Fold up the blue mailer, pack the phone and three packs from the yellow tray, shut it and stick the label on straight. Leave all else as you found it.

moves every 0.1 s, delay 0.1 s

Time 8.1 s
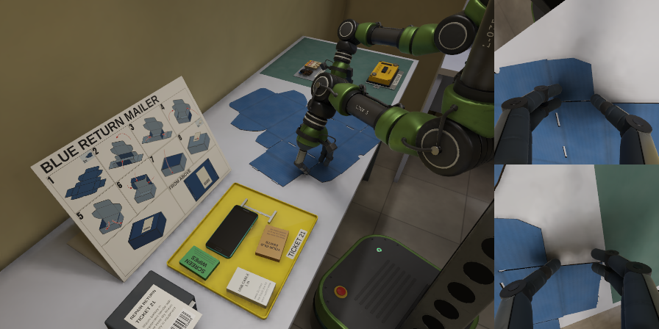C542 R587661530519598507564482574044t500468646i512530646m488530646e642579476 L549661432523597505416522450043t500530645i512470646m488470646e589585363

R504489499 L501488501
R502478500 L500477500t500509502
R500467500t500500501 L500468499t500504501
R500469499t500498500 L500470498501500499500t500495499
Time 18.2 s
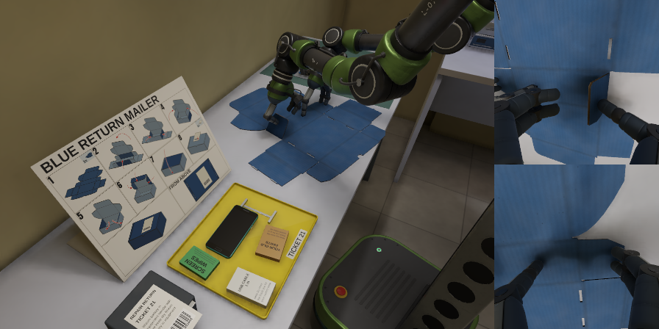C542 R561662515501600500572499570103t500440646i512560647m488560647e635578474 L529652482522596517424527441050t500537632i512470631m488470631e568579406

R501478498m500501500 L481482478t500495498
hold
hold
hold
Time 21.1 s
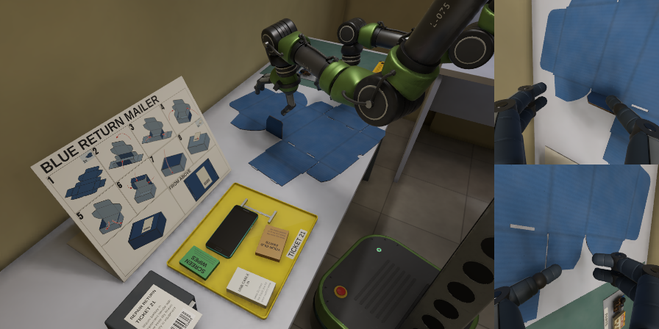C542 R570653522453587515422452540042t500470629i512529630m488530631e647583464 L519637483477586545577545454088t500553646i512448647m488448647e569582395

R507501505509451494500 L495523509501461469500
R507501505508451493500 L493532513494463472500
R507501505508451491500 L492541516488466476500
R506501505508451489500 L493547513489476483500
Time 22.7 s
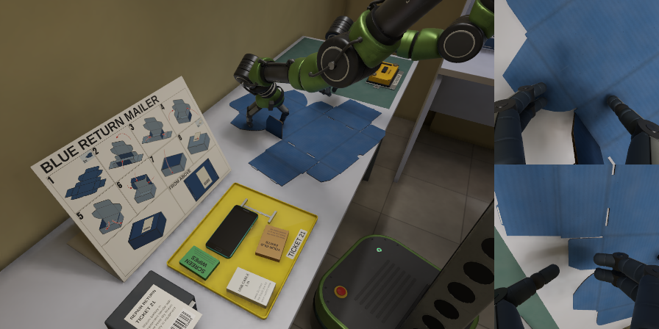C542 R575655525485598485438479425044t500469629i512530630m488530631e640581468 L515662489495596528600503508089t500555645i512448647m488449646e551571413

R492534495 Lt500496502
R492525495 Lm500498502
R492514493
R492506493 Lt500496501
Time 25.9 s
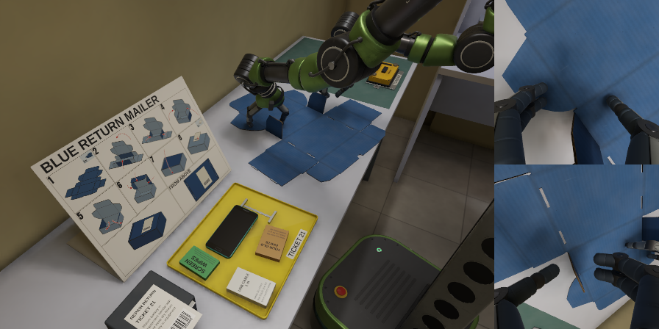C542 R573646504469595491415469459044t500469630i512530630m488530631e647584460 L516662489495596528600503508088t500554645i512450647m488448646e551571413

R532510445496551511500 Lt500493501i500501500m500504501
R531510445495551511500 Lt500495501i500498500m500503501
R530509446493551510500 Lt500496501i500497500m500502501
R529508448492552508500 Lt500497501
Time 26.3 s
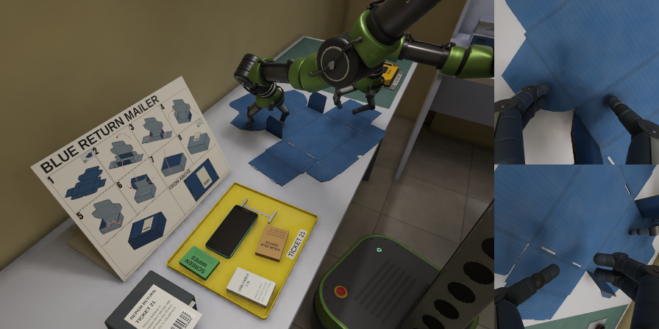C542 R582649487458590509410457510044t500469630i512530630m488530631e666586449 L516662489495596528600503508087t500554645i512452647m488448645e551571413

R527507451491552505500 Li500498500
R525506453490552503500 Lt500498501i500498500m500501501
R523506456490552500500
R521506459490552498500
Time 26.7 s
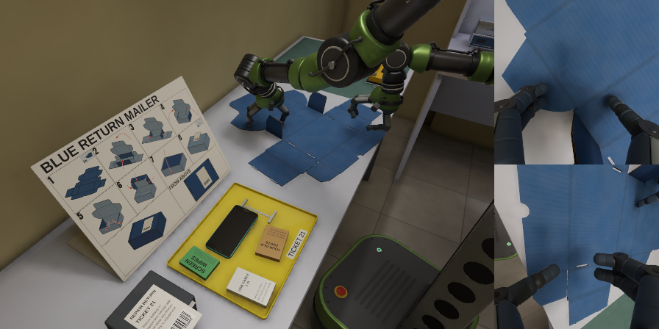C542 R591651471462589524433455560044t500469630i512530630m488530631e681584444 L516662489495596528600503508088t500554645i512450647m488448645e551571413

R519506461490552495500
R515505469492544495500
R510503480494529496500 Li500499500
hold
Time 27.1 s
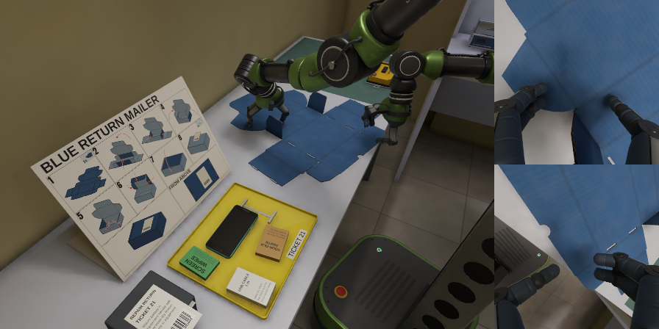C542 R598653460480593532472464589044t500469630i512530630m488530631e688583446 L516662489495596528600503508088t500554645i512449647m488448645e551571413

Lt500498501
hold
hold
R496518504496500496500
R492534507493500493500
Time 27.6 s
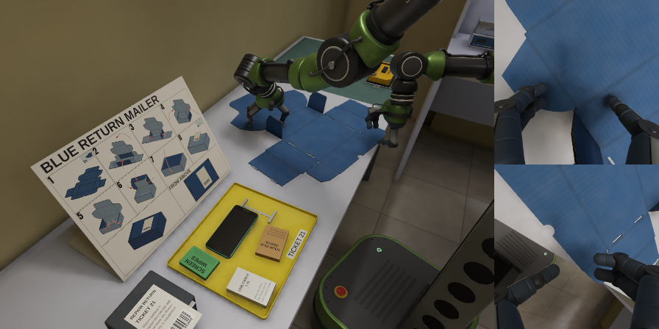C542 R599653458484594531479466592044t500469630i512530630m488530631e688583447 L516662489495596528600503508089t500554645i512449647m488448645e551571413

R490540509492500492500
R491534508493500493500
R493521508
R493510508
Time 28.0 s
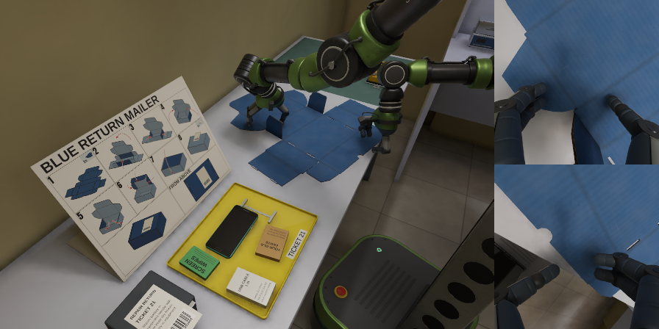C542 R597663460491597524477474594044t500469630i512530630m488530631e679585447 L515662489495596528600503508089t500554645i512449647m488448645e551571413

R492504509
R491503510
R493499508503500503500
R497495504507500506500t500498502
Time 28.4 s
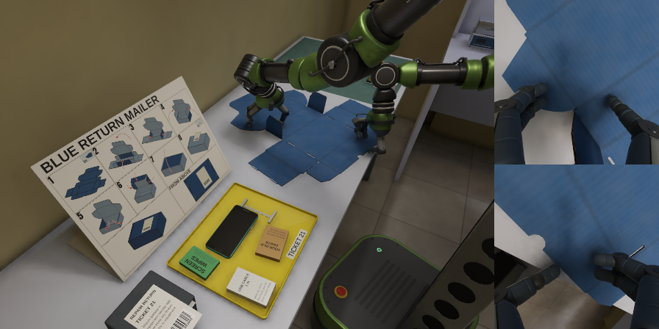C542 R594665462493597522476477594043t500470628i512530630m488530631e675585447 L515662489495596528600503508089t500554645i512449647m488448645e551571413

R498488502514500513500
R499481500521501519500t500501501
R500475499525501524500t500503500
R500470499527501526500
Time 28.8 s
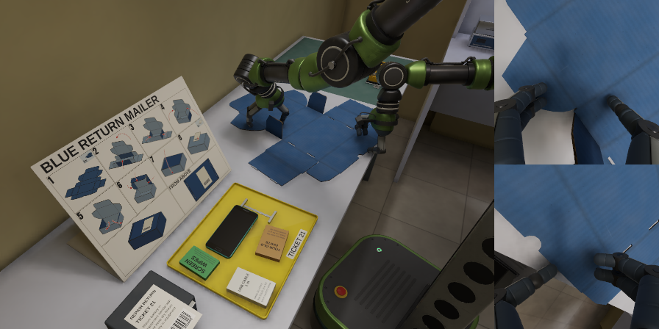C542 R594663463483593532479465591048t500465631i512530630m488530631e682584446 L515662489495596528600503508089t500554645i512449647m488448645e551571413

R498467500527500527500t500505499
R496464502526500527500t500506499
R493462504525499526500t500507499
R489461506524499525500t500507499
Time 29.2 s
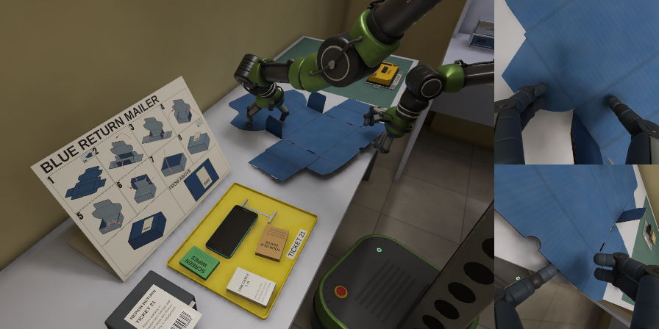C542 R595653463461573557492436577047t500465630i512530630m488530631e698580453 L515662489495596528600503509088t500553645i512449647m488447645e551571413

R486463509521499522500t500506499
R483467513517500518500 Lm500502501
R482474517
R482480519t500499502
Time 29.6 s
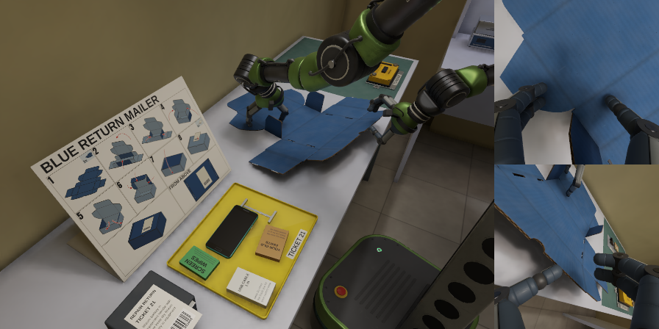C542 R593641465446548570508421560039t500474627i512530630m488530631e703577462 L515662490495596529600503509087t500552645i512449647m488446646e550571413

R485488516502501503500t500496504
R492493510t500496502
hold
Rt500497500
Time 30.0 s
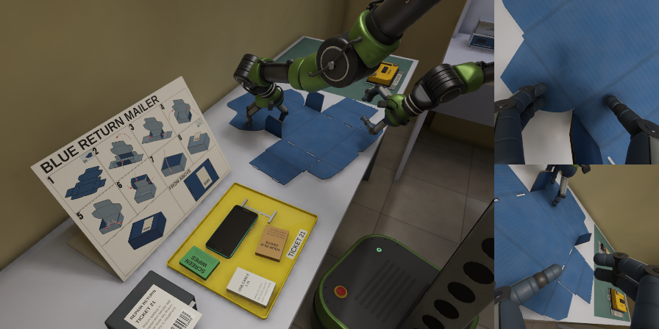C542 R588636470444542572513419557041t500471630i512530630m488530631e703577458 L515662490494596528600503509087t500552645i512449647m488447646e551571413

R500500500
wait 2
R499501500
hold
R498502501
hold
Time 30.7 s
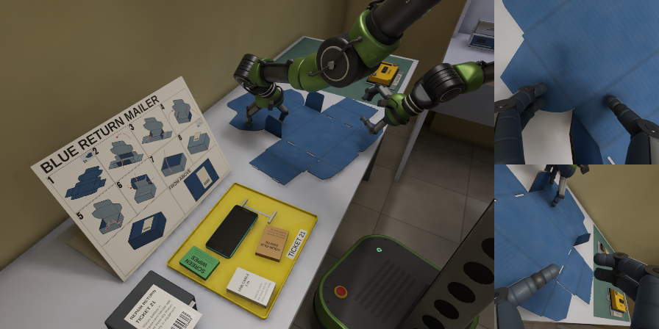C542 R588636470444541572513419557044t500469630i512530630m488530631e703577458 L515662490494596528600503509087t500552645i512449647m488447646e551571413

R499501500
hold
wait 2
R506509494490500490500
R512518486479500479500
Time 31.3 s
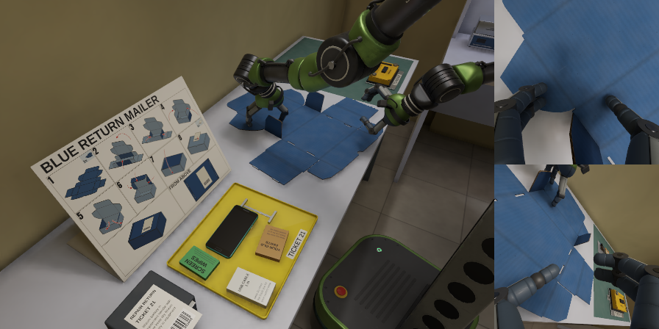C542 R588636470444541572513419557044t500469630i512530630m488530631e703577458 L515662490494596528600503509087t500552645i512449647m488447646e551571413

R517525479470500471500
R518528476466500468500
R517529475465500468500
R516531477465500468500
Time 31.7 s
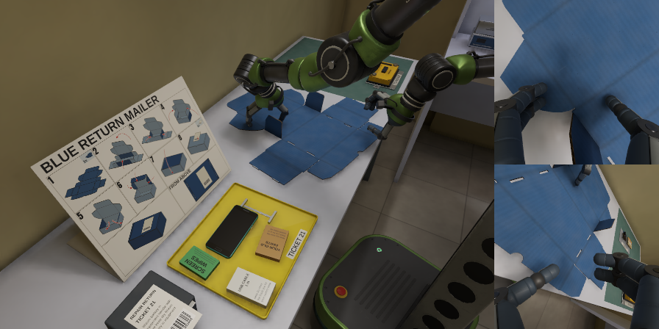C542 R593644465459570558495434575044t500469630i512530630m488530631e700579452 L515662490494596528600503509087t500552645i512449647m488447646e551571413

R509537485468499470500
R502540494472499474500
R497532501481500482500
R497518502489500490500
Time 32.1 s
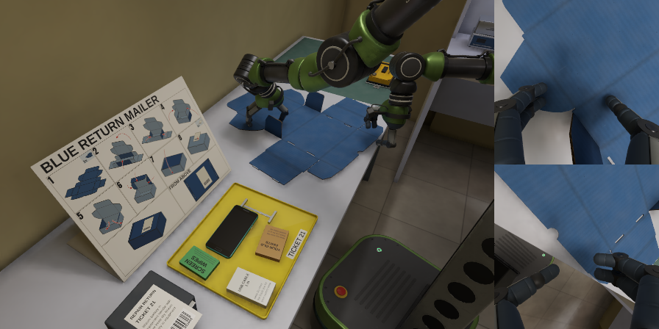C542 R598655459486595529478468592044t500468630i512530630m488530631e685584446 L515662490494596528600503509087t500552645i512449647m488447646e551571413

hold
hold
hold
hold
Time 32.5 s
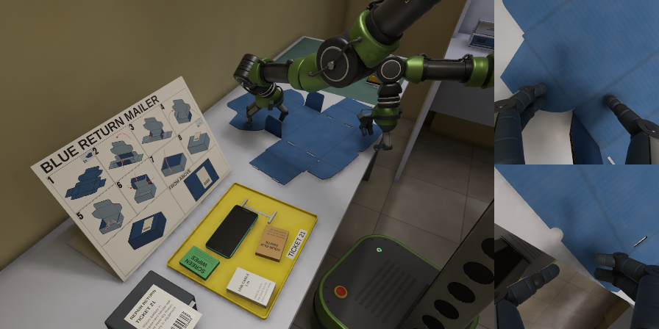C542 R597660459495598520476479595044t500468630i512530630m488530631e678585446 L515662490494596528600503509087t500552645i512449647m488447646e551571413

R498507508502499502500
R497513514504497504500
R496517515
R496517511501498501500
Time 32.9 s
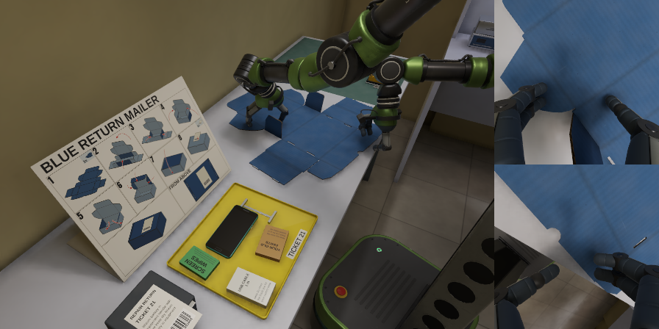C542 R597661461493597521475478594044t500468630i512530630m488530631e678585446 L515662490494596528600503509087t500552645i512449647m488447646e551571413

R495512508
R494507506
R493504507
R492503507
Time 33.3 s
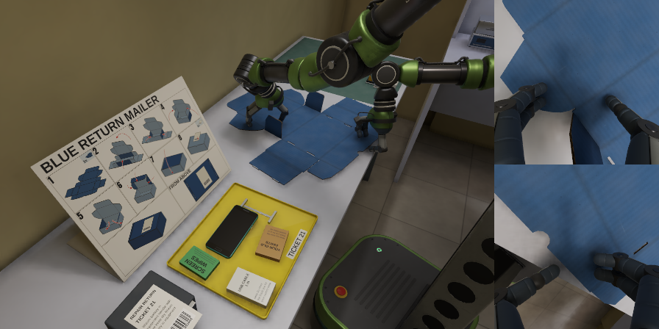C542 R596665464492597522473477594044t500469629i512530630m488530631e676585446 L515662490494596529600503509087t500552645i512449647m488447646e551571413

R492503508
R493502507
R494499506504500503500
R496495504508500507500t500500502
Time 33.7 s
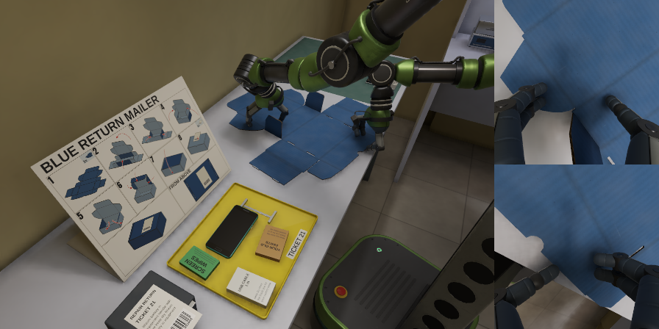C542 R594665465492597521473478594045t500468628i512530630m488530631e674586447 L515662490494596529600503509087t500552645i512449647m488447646e551571413

R498489502514500513500t500501502
R499482500520501520500t500502501
R500475499524501524500t500504500
R500471499525501526500t500506499
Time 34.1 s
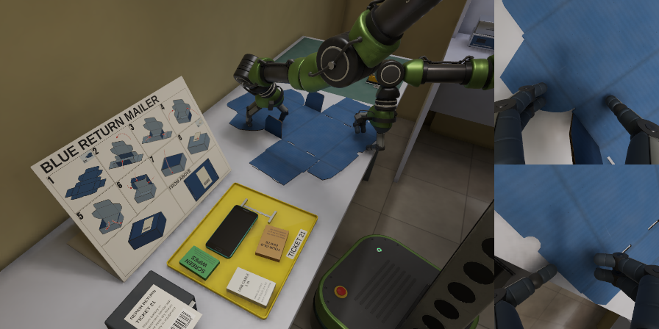C542 R594663466482593532476465590048t500465631i512530630m488530631e681585446 L515662490494596528600503509087t500552645i512449647m488447646e551571413

R498467500526500527500
R497466502526500527500t500507499
R494464504525500527500t500508498
R491463506523499526500
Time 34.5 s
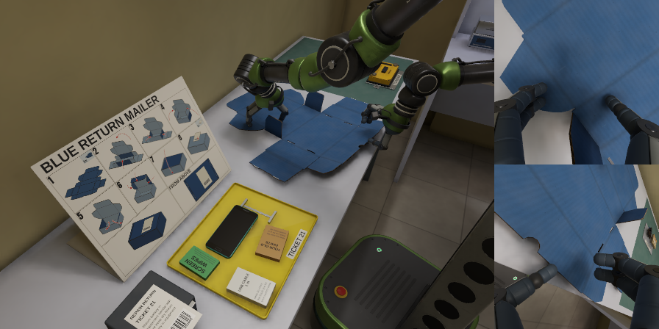C542 R594653466460573555490437577047t500466631i512530630m488530631e698580450 L515662490494596529599503510087t500552645i512449647m488446646e551571413

R487464508520499523500t500506499
R483467511516499519500
R482473515511500512500t500501501
R483479518t500499502
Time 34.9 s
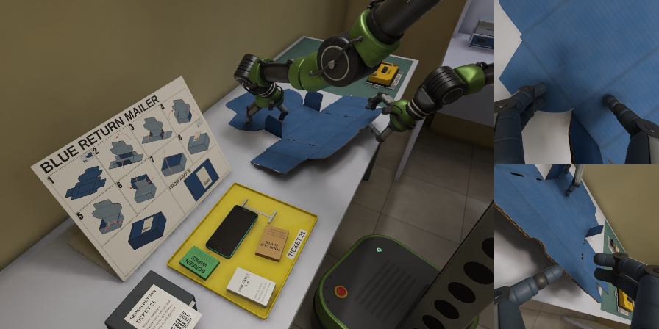C542 R592641468444548568506421561039t500474628i512530630m488530631e705576458 L515662490494596529599503510087t500551645i512449647m488446646e550571413

R489486514502501502500t500498501
Rt500498501
R497497503t500498501
Rt500498501
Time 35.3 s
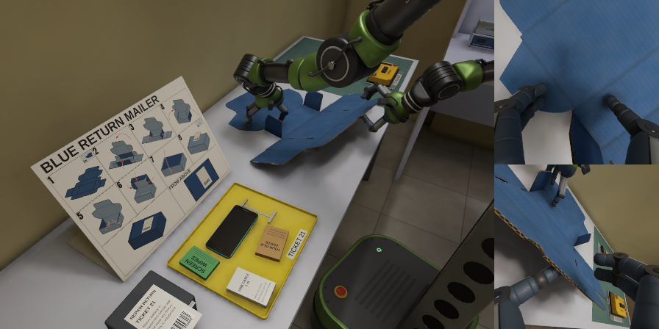C542 R588636473442542570511419557042t500471629i512530630m488530631e705577455 L515662490494596529599503510087t500552645i512449647m488447646e551571413

Rt500498500
hold
R495495505498500498500
R489486514495498495500
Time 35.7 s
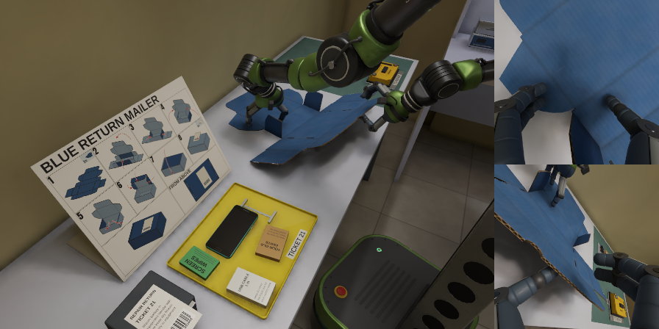C542 R588636473442542570511419557044t500469630i512530630m488530631e704577455 L515662490494596528599503510087t500552645i512449647m488446646e551571413

R481476522492498492500
R476471527490498490500
R472469528489498489500
R470470528489499488500
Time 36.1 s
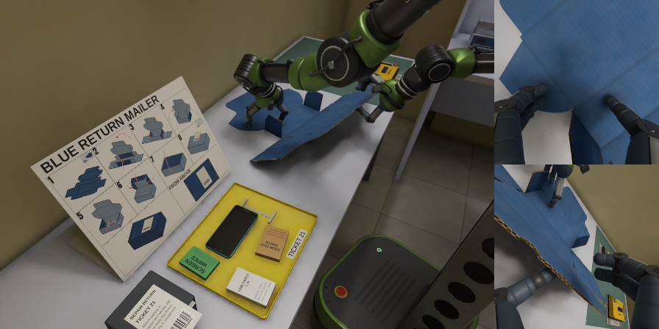C542 R584630478444550566504422563045t500468630i512530630m488530631e701579448 L515662490494596529599503510087t500552645i512449647m488446646e551571413

R469472529489499488500t500501500
R468474529489500488500
R480487519491500490500t500502500
R502508498493500493500
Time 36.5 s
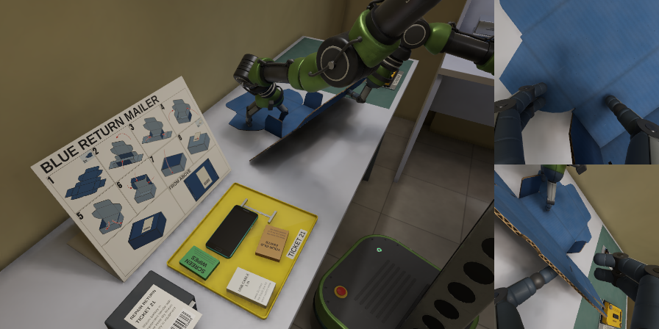C542 R575622487451564559494430571045t500468630i512530630m488530631e684584444 L515662490494596529599503510087t500552645i512449647m488446646e551571413

R522531479496500495500
R534546468497501496500t500501499
R535555467497501496500
R533561470496500496500
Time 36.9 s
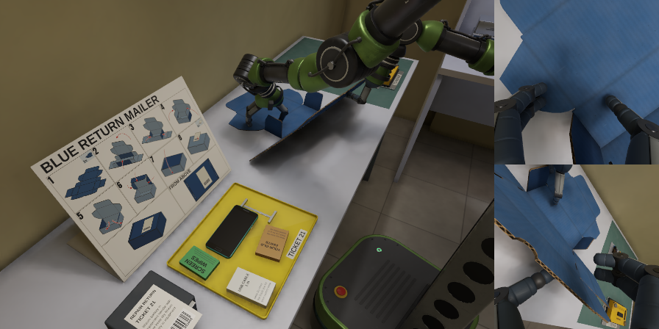C542 R578627484455571554489435576043t500470630i512530630m488530631e684584444 L515662490494596528599503510087t500552645i512449647m488447646e551571413

R527566476495500495500 L503503494499500502500
R521569481494500494500 L503483494499497502500
R515559486494500494500t500499500 L505463491499496502500
R509538491t500499501 L508444490
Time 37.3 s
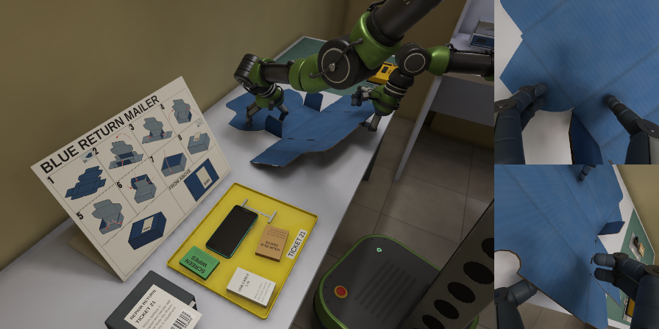C542 R587647475459576551487439578043t500470629i512530630m488530631e691582445 L515661489494596528599503511087t500552645i512449647m488447646e552572411

L516442484498493500500t500501500i500499500
L526452477494484497500t500503500i500497500m500497500
L532468473490472494500t500506500i500494500m500495500
L535483470487463491500t500506500i500494500m500494500
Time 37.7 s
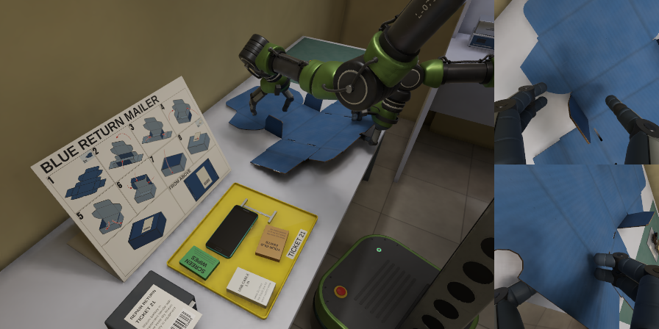C542 R589657473462579549484443580044t500469630i512530630m488530631e690582445 L519645485492596525598504519088t500553646i512448647m488448647e561579402

L536495469486458490500
L537503468486456490500
L535516469488462491500
L532532472492475494500
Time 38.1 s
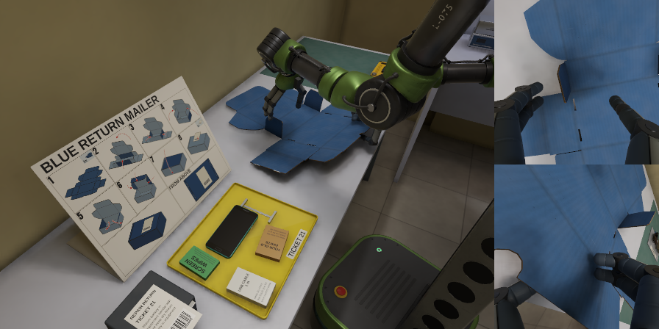C542 R589657473462579548484443581044t500469630i512530630m488530631e690582445 L530642475494600508582500557099t500559646i512443647m488443647e570583392

L523546479496487497500
L514553487498495499500
L506551494
L502543498
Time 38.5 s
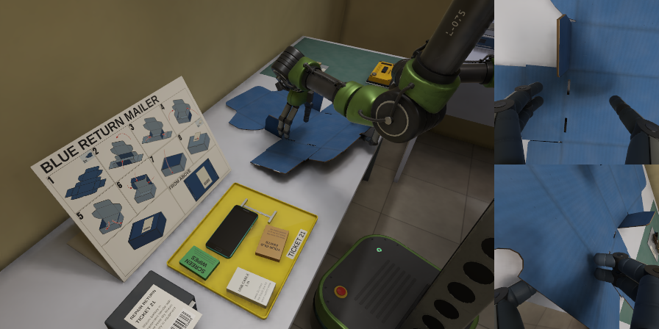C542 R589657473462579548484443581044t500469630i512530630m488530631e690582445 L538654468499600500567501574099t500559646i512442647m488442647e576585385

L501530499
L501518498
L501516497
Rt500504498 Lm500502501
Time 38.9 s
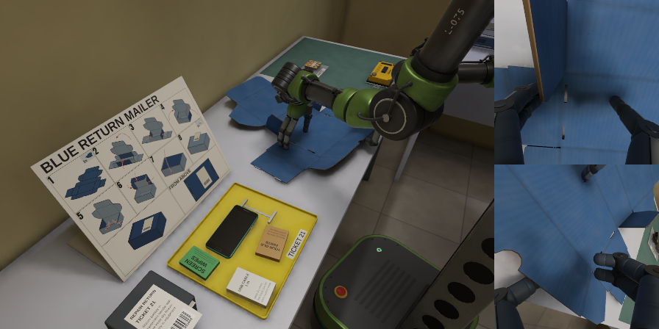C542 R590657473462579549484443580047t500466631i512530630m488530631e690582445 L539662468499600500567501574100t500559645i512442647m488441646e575585387

hold
Rt500505497 Lt500501500
Rt500506497 Lm500503501
Rt500506497 Lt500501501
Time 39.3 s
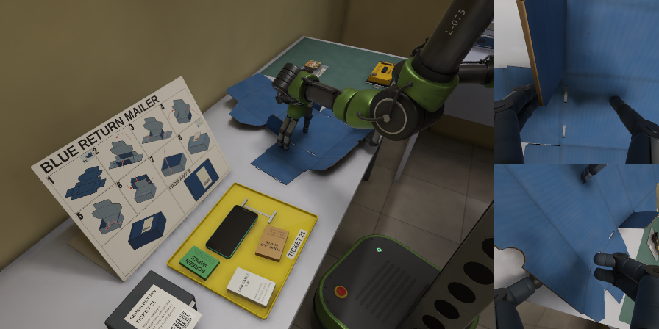C542 R590657473462578549484442580047t500466631i512530630m488530631e690582445 L539662468499600500567501574100t500559645i512442646m488441646e575585387

Rt500506497 Lm500503502
Rt500506497 Lm500504502
Rt500506497 Lt500502501
Rt500506497
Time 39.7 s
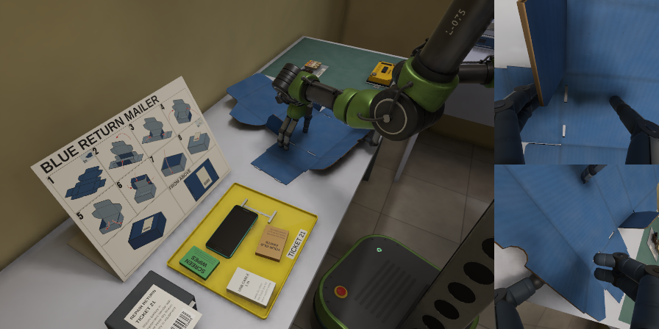C542 R590657473462578549484442580045t500468629i512530630m488530631e690582445 L539662468499600500567501574100t500559646i512442646m488441646e575585387

Rt500506498
Rt500506498 Li500499500
R495493505496500497500 Lm500504501
R487485512492500492500
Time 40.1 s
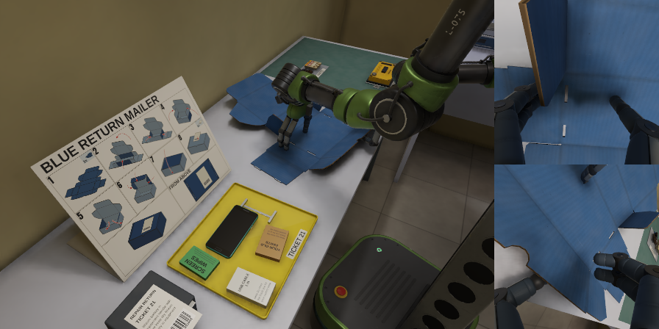C542 R590657473462578549485442580044t500469629i512530630m488530631e690582445 L539662468499600500567500574100t500559646i512443647m488441647e575585387

R479479520490499490500
R472479526490499490500t500505499 Lt500502499
R469486529492500492500 Li500498500m500505501
R467494531494500494500
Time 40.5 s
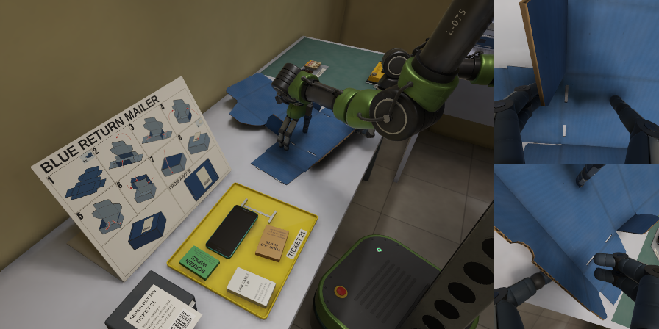C542 R585653477468585542479451584044t500469629i512530630m488530631e681584445 L538662468499600500567500574100t500559646i512443646m488441646e575585387

R467504531496500495500 Lt500501500
R468512530t500504499 Lm500505502
R474514524498501498500
R484511515499501499500 Li500497501
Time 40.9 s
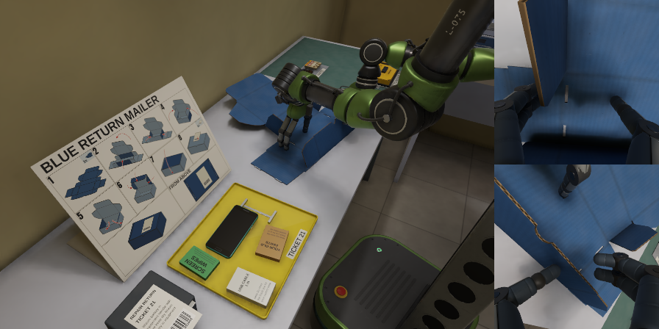C542 R576653486473589537476456587042t500471629i512530630m488530631e666586449 L538662468498600500566501575100t500559645i512443646m488441646e575585387

R500502501501501500500t500502500 Lt500501501
R514491487503501503500t500500501
R529488477504501504500 Li500498500
R542492471505500505500t500498502
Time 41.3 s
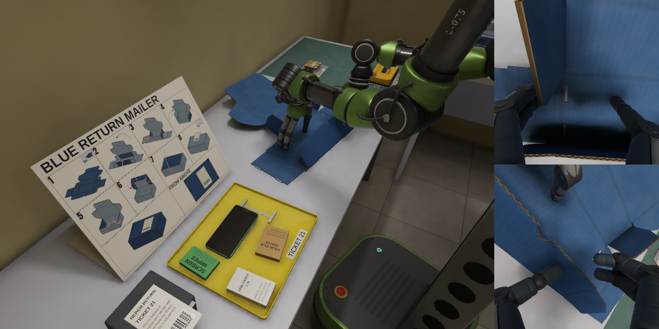C542 R574653488473589537477457587040t500473628i512530630m488530631e663586450 L538662468498600500566501575101t500559645i512442647m488441647e575585387

R550500478
R554507492501498501500t500498501 Lt500500501
R554509514494499495500t500498500
R552509535486500490500 Lm500506501
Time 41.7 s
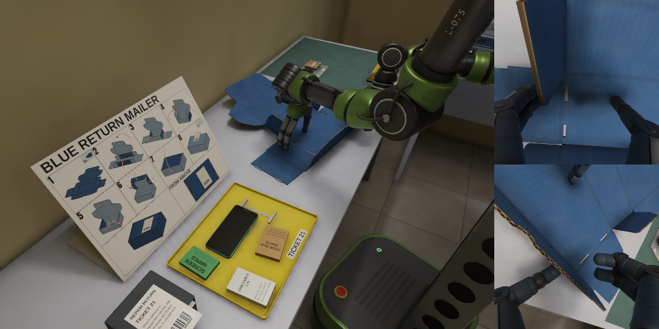C542 R588652481470586541478452585042t500471630i512530630m488530631e681584443 L538662468498600500566501575101t500560646i512442647m488441647e575585387

R548509544478508490500 Lm500503501
R544511543474518496500 Lt500495500i500502500m500504500
R539513533473528504500 Lt500491501i500506501m500507501
R533513524475535510500 Lt500488501i500508501m500509501
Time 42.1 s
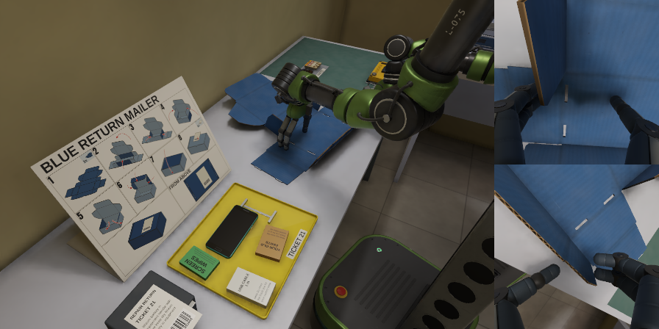C542 R604655491479594525480471594044t500469629i512530630m488530631e677585439 L538662468499600500566501575101t500559646i512442647m488441647e575585387

R523510515481530510500 Lt500490501i500507501m500508501
R513506508489520507500 Lt500493501i500506501m500506501
Lt500495501i500504501m500505501
Lt500496501m500504501
